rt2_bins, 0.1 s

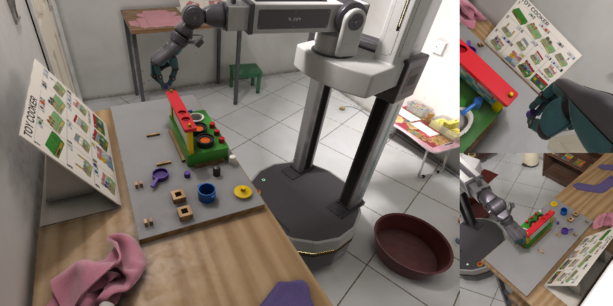R 655 -202 1002, 0 -1 -100, 99 -15 0, 9, tips 16 35 121, 24 60 122, 6 58 122, -8 29 64, -17 31 57. Base. Camera 1080 712 1473, -49 -62 -61, -81 59 4

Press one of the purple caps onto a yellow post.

0 130 140 134 128 128 131 255 128 128 128 128 128 128 128 128 128 128 128 128 128 128 128 128 128 128
